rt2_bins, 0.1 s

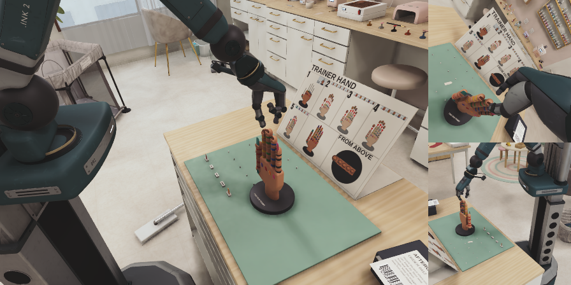R 561 124 281, -3 -17 -98, 90 43 -10, 13, tips 15 27 124, 15 67 126, 6 44 74. Base. Camera 465 -512 685, -7 81 -58, 99 0 -12

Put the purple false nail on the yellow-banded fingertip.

0 128 127 127 124 120 135 220 128 128 128 128 128 128 128 128 128 128 128 128
